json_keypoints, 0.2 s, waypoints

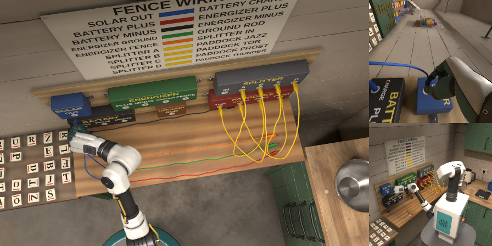R 613 -82 249, 88 19 -43, -1 93 37, 2, tips 15 35 125, 16 59 126, 7 45 63, -10 43 56, -22 42 50. Base. Camera 244 -340 1293, 26 -8 -96, -29 -96 0
{"arm": {"points": [506.9, -104.4, 301.2, 612.8, -92.4, 244.9, 612.5, -71.8, 253.2], "thumb": [14.7, 35.0, 125.0], "index": [16.2, 59.3, 125.8], "middle": [6.8, 45.2, 62.8], "ring": [-10.5, 43.0, 55.6], "little": [-22.0, 41.7, 50.5]}, "base": [0.0, 0.0, 0.000]}

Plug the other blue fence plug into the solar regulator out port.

{"arm": {"points": [511.1, -104.4, 300.5, 616.9, -91.4, 244.6, 616.7, -72.8, 252.1], "thumb": [15.9, 46.3, 121.7], "index": [17.6, 48.8, 122.5], "middle": [6.8, 44.7, 63.1], "ring": [-10.7, 43.3, 55.5], "little": [-21.4, 41.3, 51.2]}}
